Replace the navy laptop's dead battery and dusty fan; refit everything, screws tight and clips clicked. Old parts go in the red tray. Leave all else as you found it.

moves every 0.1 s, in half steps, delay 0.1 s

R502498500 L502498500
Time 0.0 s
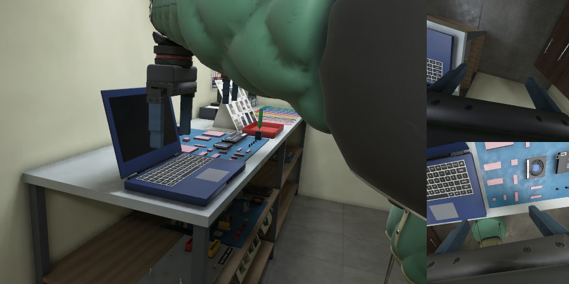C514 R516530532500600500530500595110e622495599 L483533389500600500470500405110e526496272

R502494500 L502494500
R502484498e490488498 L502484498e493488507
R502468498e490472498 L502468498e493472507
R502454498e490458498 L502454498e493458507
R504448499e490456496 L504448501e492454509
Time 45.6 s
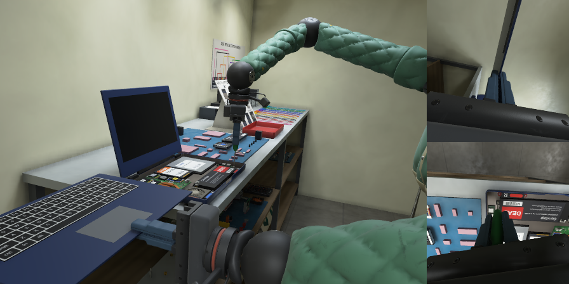C514 R522561504500600501501501400017e598460595 L473562362407500537500400500003e602498264

R504504501500380500500e491538507
R504504501498380500500
R504504501498380500500e493532505
R502504502498384500500
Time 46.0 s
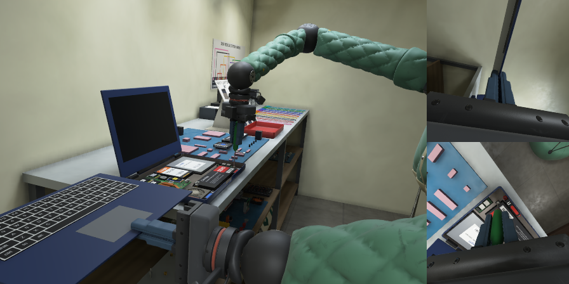C514 R522560504500600500575501434017e598466598 L473562362407500537500400500003e602498264

R502504500500386500500
R502504502500386500500e491532503
R502504500500384500500
R502504502498384500500e492528501
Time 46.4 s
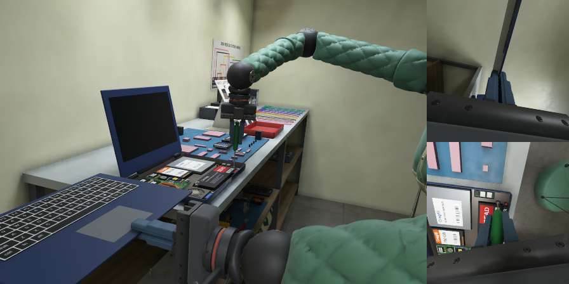C514 R522560504500600501600500508017e598470599 L473562362407500537500400500003e602498264

R502504502498384500500
R502504502498384500500
R504504501500384502500e492526499
R504504501500384502500
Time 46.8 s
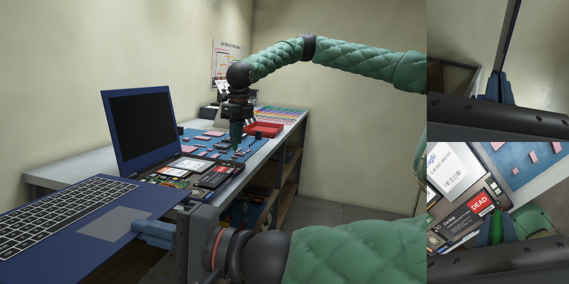C514 R522560504501600500564500577017e598474601 L473562362407500537500400500003e602498264

R502504500500382500500e490522496
R502504500500384500500
R502504500498384500500e492522499
R502504500498386502500
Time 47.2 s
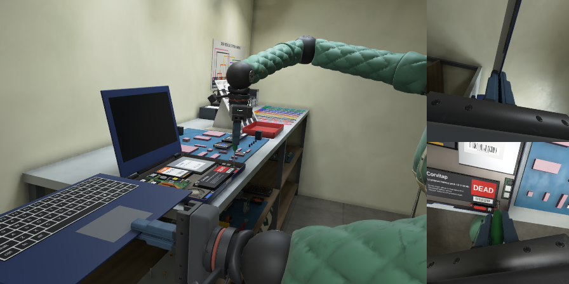C514 R522560504500600501487499599017e598477601 L473562362407500537500400500003e602498264

R502504500498394500500
R502504500500430502500
R502504500498470502500
R504504501498492502500
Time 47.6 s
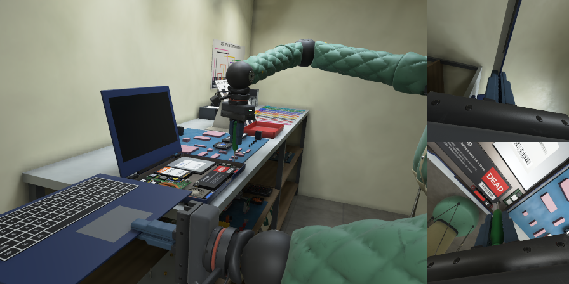C514 R522560504501600501434500575017e598480602 L473562362407500537500400500003e602498264

hold
hold
R502500500
R502494500500506500500e493498493
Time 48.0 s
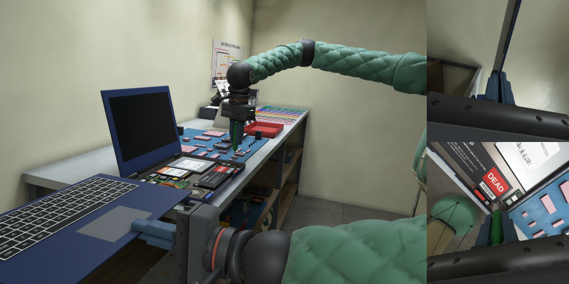C514 R522560504500600500433500574017e598480602 L473562362407500537500400500003e602498264

R502494500500544502500e495492493
R504494501500584502500
R504496503498608500500e493496493
R502496502498610500500
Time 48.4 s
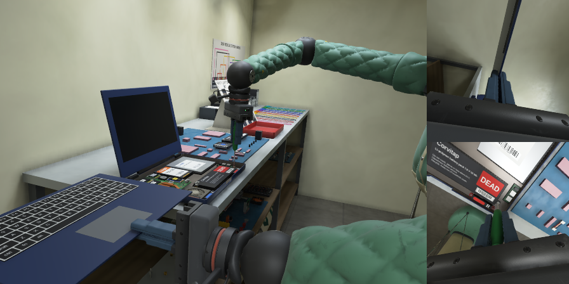C514 R522560504500600500466500594017e598478602 L473562362407500537500400500003e602498264

R502496502500614500500e492486488
R504498501500614500500
R504496501500614500500
R504496501500612500500e490492488
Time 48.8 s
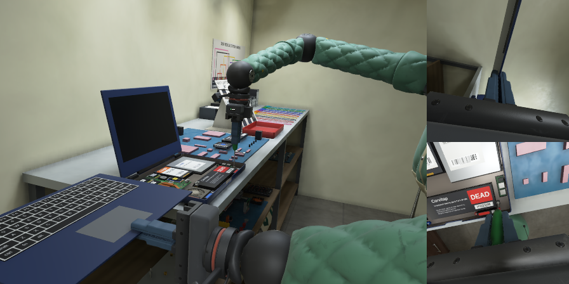C514 R522560504500600500546500589017e598475601 L473562362407500537500400500003e602498264

R502496502500612500500
R502498502500612502500e490486486
R504500501500612500500
R504496499500612500500
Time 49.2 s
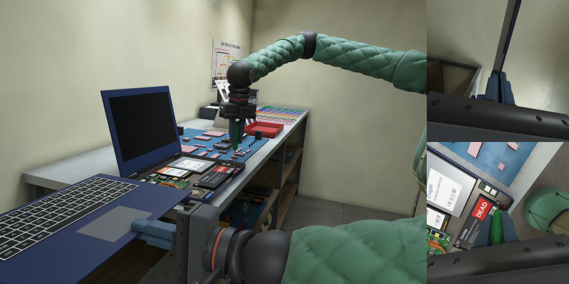C514 R522560504500600500596500529017e599472600 L473562362407500537500400500003e602498264

R502496500500612500500e491482484
R502496502500610500500
R502496500500614500500
R504496501500616500500e491484484
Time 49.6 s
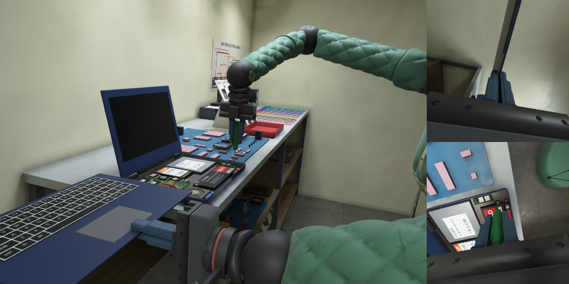C514 R522560504500600500587500452017e598467598 L473562362407500537500400500003e602498264

R504498503502618500500
R502496502502618500500
R502498500500616500500e489478480
R502496500500616502500
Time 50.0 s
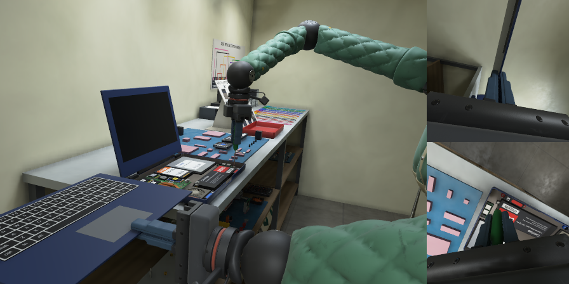C514 R522560504500600500523500403017e598463596 L473562362407500537500400500003e602498264

R504496501500620500500
R504496501500620500500e490478478
R502498500500620500500
R502496500500616500500
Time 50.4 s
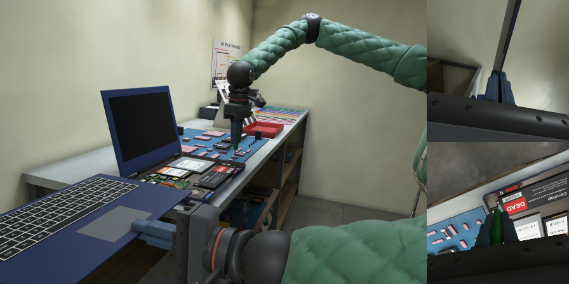C514 R522560504500600500442500419017e598456594 L473562362407500537500400500003e602498264

R502496502500618500500e489472472
R504498501500618500500
R502496500500620500500
R504498501500608500500
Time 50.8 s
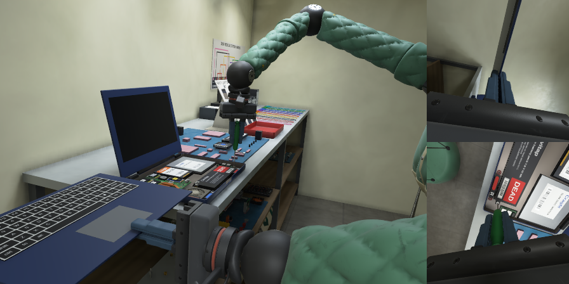C514 R522560504500600500400500490017e598449589 L473562362407500537500400500003e602498264

R502502502500570500500
R504506503500520500500
R502504500500458500500e488520500
R502504500500410500500
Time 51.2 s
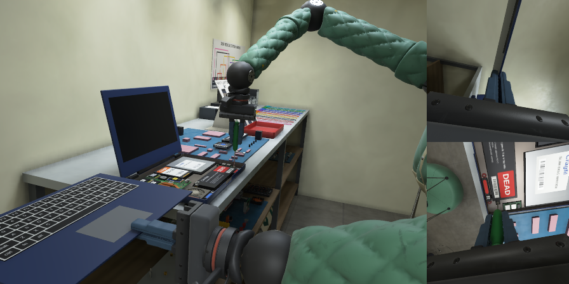C514 R522560504500600500404500527017e598445586 L473562362407500537500400500003e602498264

R502504500498388500500
R504504501498382500500
R504504501498380502500e491546517
R504504501498380502500
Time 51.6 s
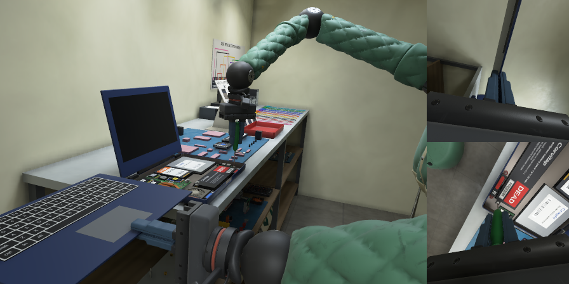C514 R522560504501600501413501451017e598452590 L473562362407500537500400500003e602498264

R504504501498380500500
R504504501498380500500e490544510
R504504501498382500500
R504504501498380500500
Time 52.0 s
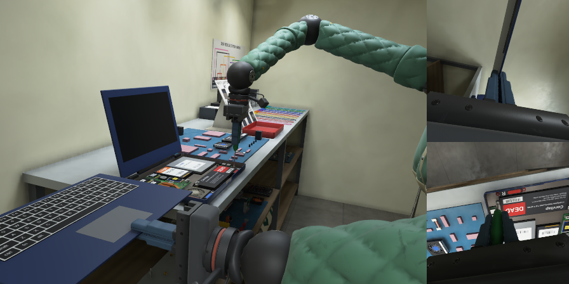C514 R522560504500600501479501402017e598458594 L473562362407500537500400500003e602498264

R504504501498380500500e492538509
R502504500498378500500
R502504500500378500500
R504504501500382500500e491536505
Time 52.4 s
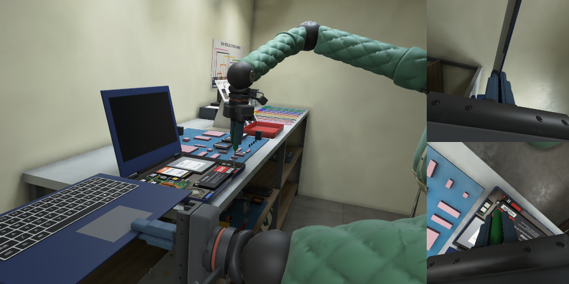C514 R522560504500600501560501420017e598464597 L473562362407500537500400500003e602498264

R504504503498384500500
R504504503498388500500e491532503
R502504502498384500500
R502504500500384500500
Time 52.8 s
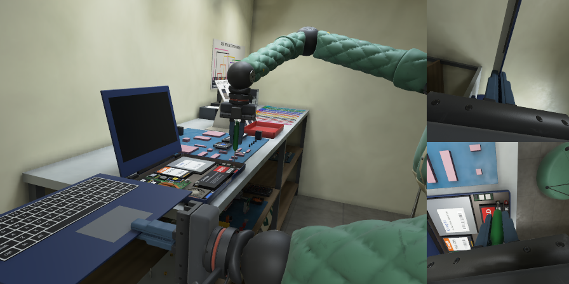C514 R522560504500600500599500488017e598468599 L473562362407500537500400500003e602498264

R502504500500384500500e490528498
R502504500500386500500
R502504500500386500500e492528501
R502504500500386500500e490526498
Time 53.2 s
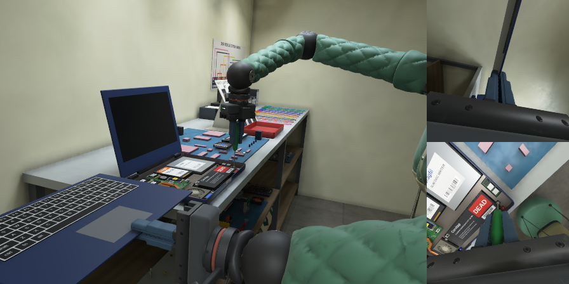C514 R522560504500600500577500564017e598473600 L473562362407500537500400500003e602498264

R502504502498384500500
R502504502498382500500e494526501
R502504500498386500500
R504504501500386502500e490524496
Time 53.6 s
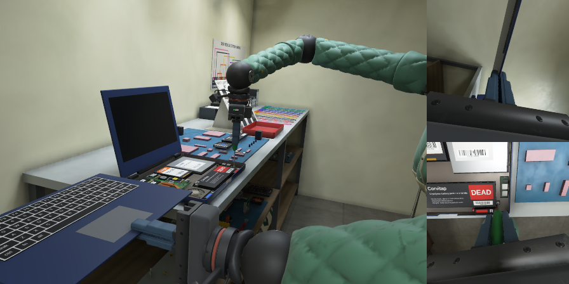C514 R522560504501600500507500600017e598476601 L473562362407500537500400500003e602498264

R504504501500386502500
R502504500498392502500e494520499
R502504502498430500500
hold
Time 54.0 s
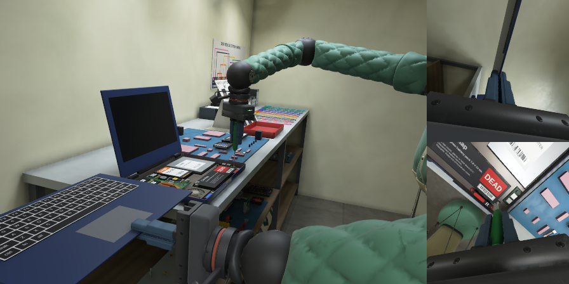C514 R522560504501600500437500577017e598479602 L473562362407500537500400500003e602498264

hold
hold
R502500500
R502496500500506502500
R502494500500542502500
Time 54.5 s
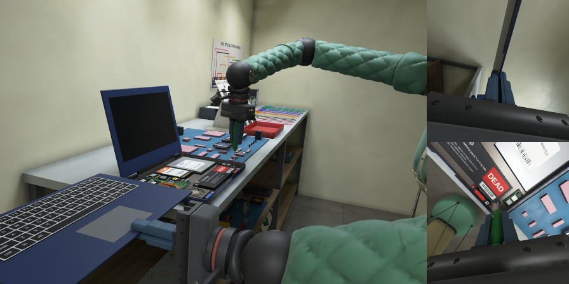C514 R522560504501600500433500574017e598479602 L473562362407500537500400500003e602498264

R504494501500584502500e495492493
R504496501500608500500
R504496501500614500500
R502496502500614500500e492490490
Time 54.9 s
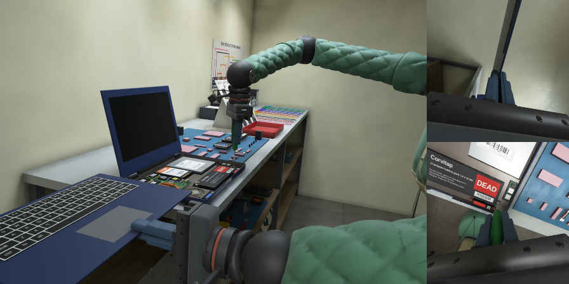C514 R522560504500600500476500597017e598477601 L473562362407500537500400500003e602498264

R502498502500612500500
R502498502500612502500e492488488
R504498501500614502500
R504494501500612502500e494484489
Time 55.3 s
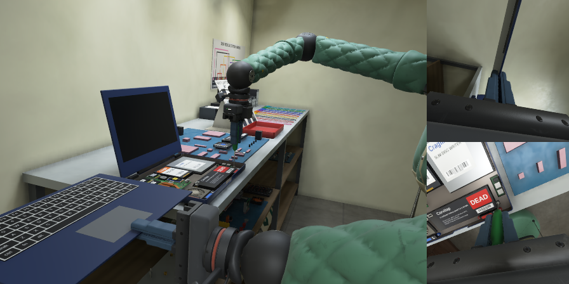C514 R522560504500600500562500578017e598474601 L473562362407500537500400500003e602498264

R504496501500612500500
R502496500500612500500
R502498500500614500500e490488486
R502498500500614500500
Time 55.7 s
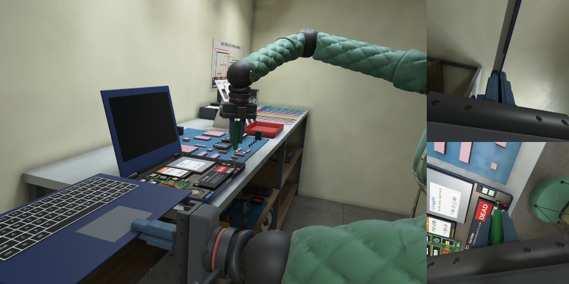C514 R522560504500600500598500520017e598470599 L473562362407500537500400500003e602498264

R504496501500612500500e491482484
R504496501500614502500
R504496503500616502500e493478484
R502498502500618500500
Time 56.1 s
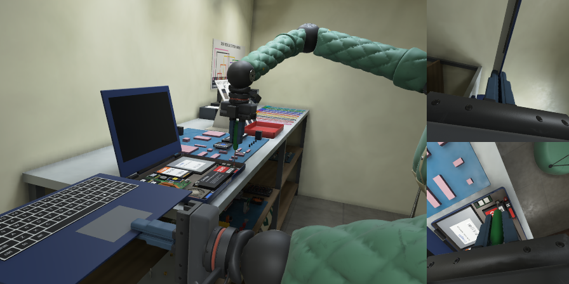C514 R522560504500600500575500434017e598465598 L473562362407500537500400500003e602498264

R502496500500616500500
R502498500500620500500e489480480
R502498500500616500500
R502496500500618500500
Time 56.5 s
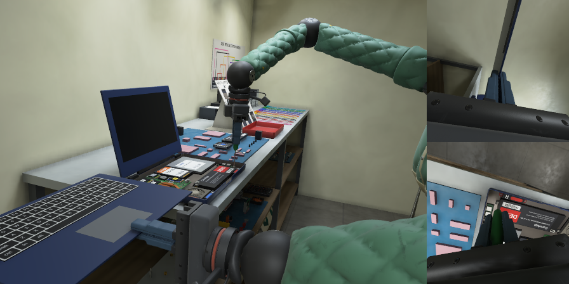C514 R522560504500600500501500400017e598460595 L473562362407500537500400500003e602498264

R504496501500618500500e490472476
R504496503500618500500
R502496500500616500500
R502498500500616500500
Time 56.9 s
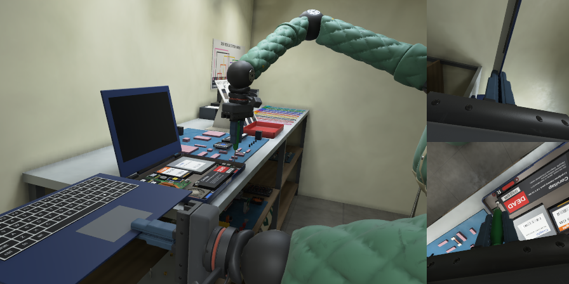C514 R522560504500600500426500433017e598453592 L473562362407500537500400500003e602498264

R502496500500620500500e489468468
R504496503500618500500
R504498501500612500500
R504502501500570500500
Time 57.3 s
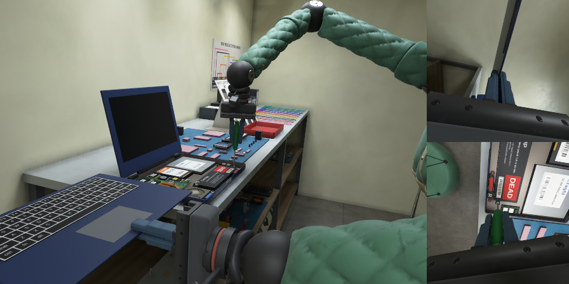C514 R522560504500600500401500511017e598446587 L473562362407500537500400500003e602498264

R502506500500522500500
R502506502500458500500
R502504500498408500500
R502504500498386500500e490550523
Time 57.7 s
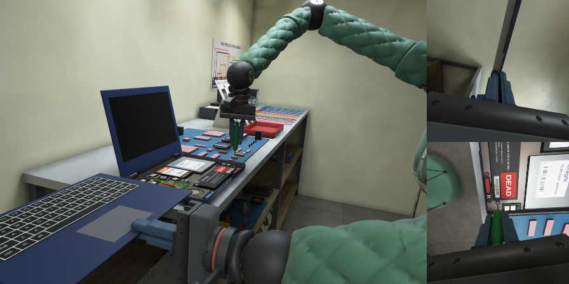C514 R522560504500600501401500511017e598444586 L473562362407500537500400500003e602498264

R504504501498380500500
R504504501498380502500
R504504501498380500500e491548517
R504504501498380500500
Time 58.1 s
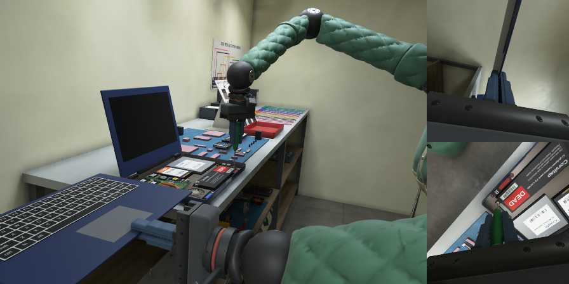C514 R522560504500600501425501434017e598452591 L473562362407500537500400500003e602498264

R502504500498378500500e490542510
R504504501498378500500
R504504501498378500500
R504504501498378500500e492542511
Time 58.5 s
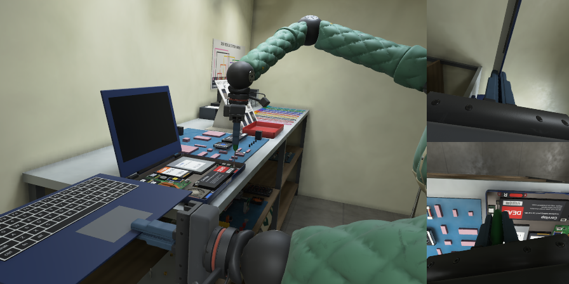C514 R522560504500600501499501400017e598458594 L473562362407500537500400500003e602498264

R504504501498378500500
R504504501498382500500e491534505
R504504501498382500500
R502504502498382500500
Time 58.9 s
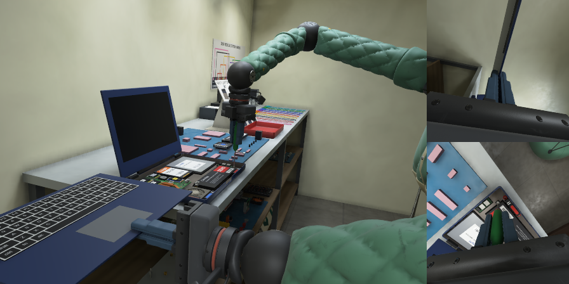C514 R522560504500600501574501433017e598464597 L473562362407500537500400500003e602498264

R502504502498384500500e491536505
R502504502498384500500
R504504501500386500500
R504504501500384500500e492530501
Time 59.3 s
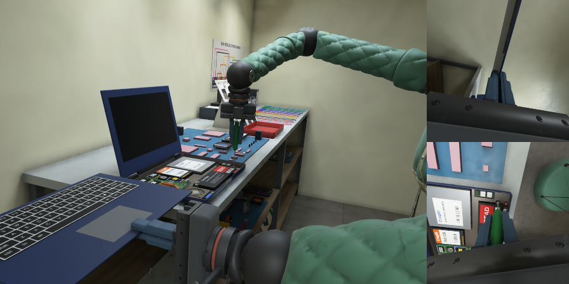C514 R522560504500600500600500507017e598469599 L473562362407500537500400500003e602498264

R504504501500384500500
R502504500500386500500e492528501
R502504500500386500500
R502504502498386500500e492522499
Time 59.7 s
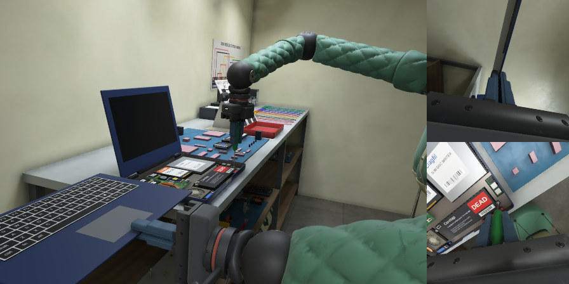C514 R522560504500600500563500578017e598473600 L473562362407500537500400500003e602498264

R502504502498386500500
R502504500500386500500
R504504501500382500500e492524499
R504504501500386502500
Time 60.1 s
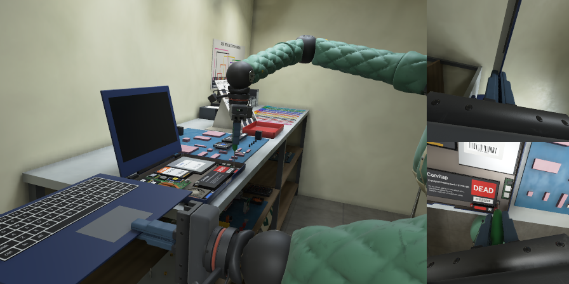C514 R522560504501600500488500599017e598476601 L473562362407500537500400500003e602498264

R504504501498394502500
R502504502500428500500
R502504502
hold
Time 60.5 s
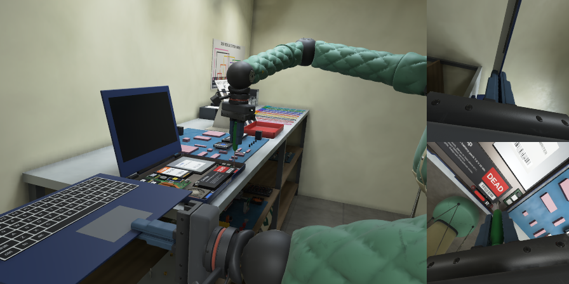C514 R522560504501600500434500575017e598479602 L473562362407500537500400500003e602498264

R504504501500498502500
hold
R502498502
R502492502498506500500e495498495
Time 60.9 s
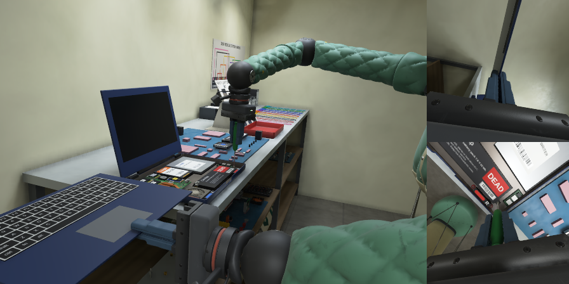C514 R522560504500600501433499574017e598479602 L473562362407500537500400500003e602498264

R500484498498546500500e492492490
R499480494500588500500e488486486
R496486487500608500500e483482479
R491492482500610500500
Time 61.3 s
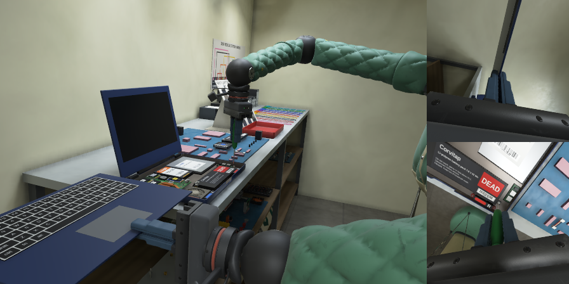C514 R521558503500600500469500595017e598477601 L473562362407500537500400500003e602498264

R488496478500610500500
R484498473500614502500e470488464
R481498468500614502500e466486460
R478496462500610500500e463488455
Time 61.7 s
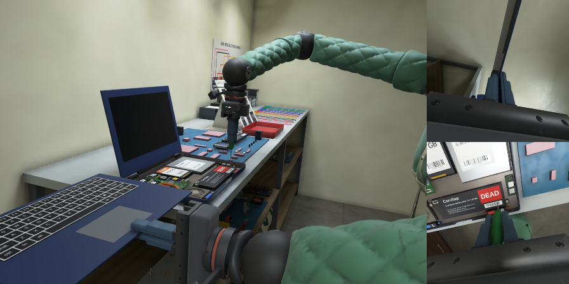C514 R518558498500600500547500588017e594473596 L473562362407500537500400500003e602498264

R477496459500610500500e460492450
R475496457500610502500e461488446
R475496455500612502500e461486444
R473496455500614502500e458488438
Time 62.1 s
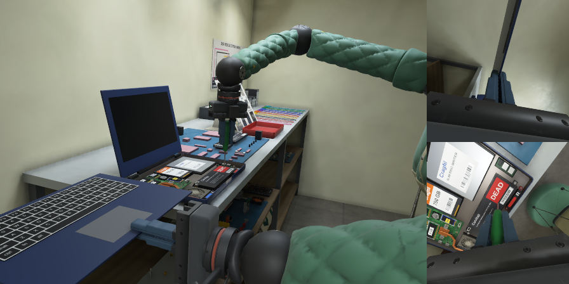C514 R512558489500600500596500528017e588469587 L473562362407500537500400500003e602498264

R472496452500614500500e459484434
R470498448500618500500
R470496448500616502500
R470496450500618502500
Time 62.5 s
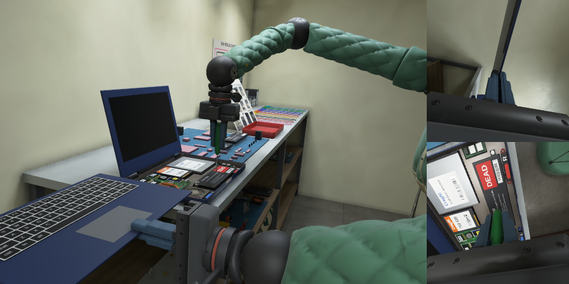C514 R506558479501600500586500448017e581464576 L473562362407500537500400500003e602498264

R472496452500616502500e466482427
R473498455500618500500e469478423
R475496455500618502500
R478496462500616502500
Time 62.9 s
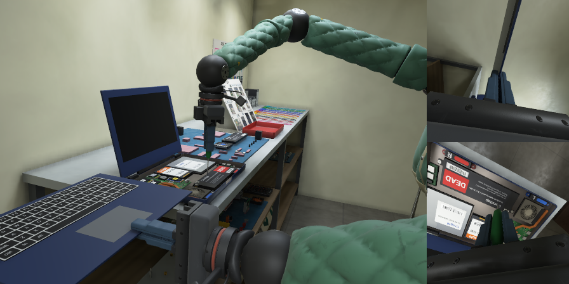C514 R499558469500600500519500402017e575458562 L473562362407500537500400500003e602498264

R478496464500622500500
R481498468500622500500e480480429
R484500473500622500500e484476428
R489498480500622502500
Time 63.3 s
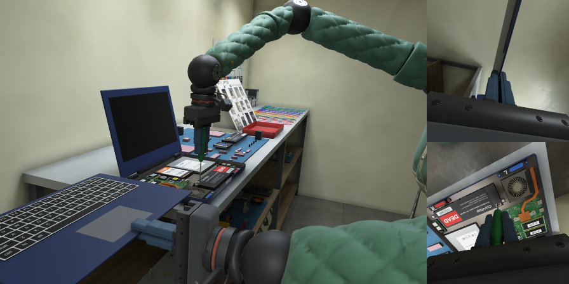C514 R495558462501600500446500416017e572453550 L473562362407500537500400500003e602498264

R496502487500624500500
R499500496500622500500
R502502500500620500500
R502500502500586500500
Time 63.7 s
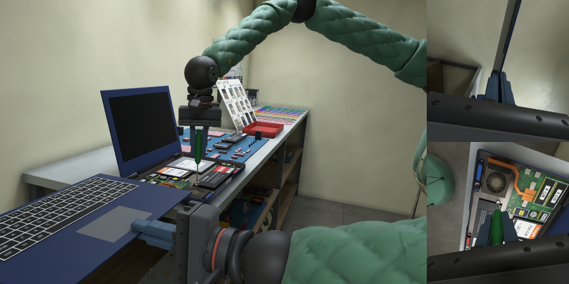C514 R493559459500600500400500498017e573444539 L473562362407500537500400500003e602498264

R502498502500542500500
hold
hold
R504498501500522500500
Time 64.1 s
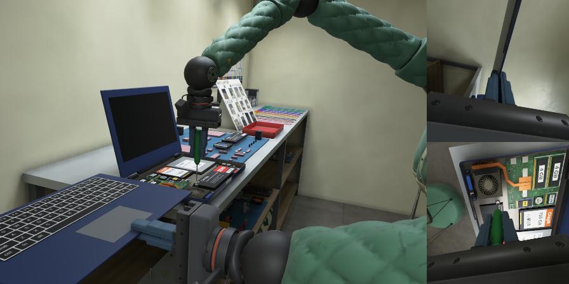C514 R493559459500600500404500527017e573440535 L473562362407500537500400500003e602498264

R504498501500542500500
R504500499500536502500
R504502501
R504504503500502500500
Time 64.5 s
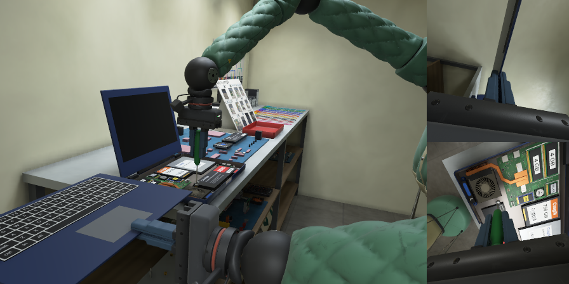C514 R493560458500600500411500546017e574438532 L473562362407500537500400500003e602498264

R502504502500492500500
R502504502500450500500
R502504502500406500500
R504502501500382500500
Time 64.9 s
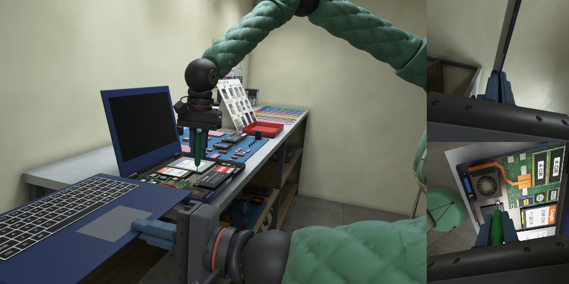C514 R493561459500600500403500526017e573440533 L473562362407500537500400500003e602498264

R504502501498374500500
R504502501498374500500
R504502501498378500500e481562527
R504502501498378500500
